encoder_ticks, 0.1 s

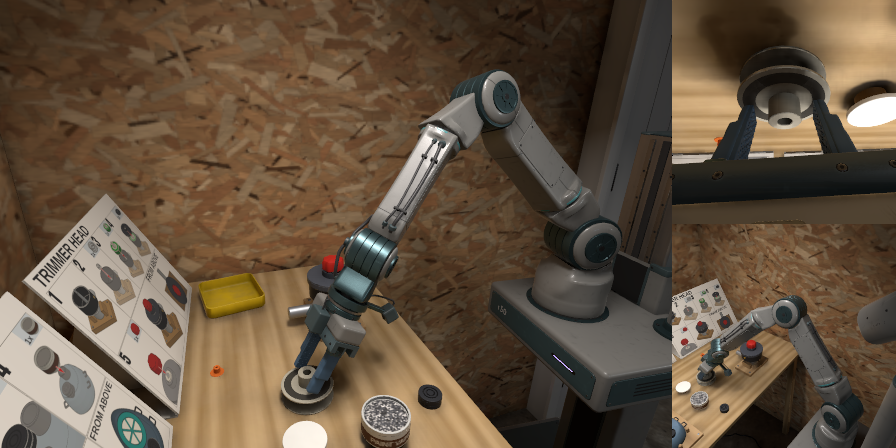R joints 7 38 25 102 -52 19 44, 673 127 885, 48 9 -87, -19 98 0, 53. Torso joints 477. Base. Camera 742 654 1341, -20 -92 -34, -98 21 0
2126,2484,2336,3208,1461,2262,2554,53,477,0,0,2048

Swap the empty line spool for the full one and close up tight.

2126,2484,2336,3207,1461,2263,2553,0,477,0,0,2048
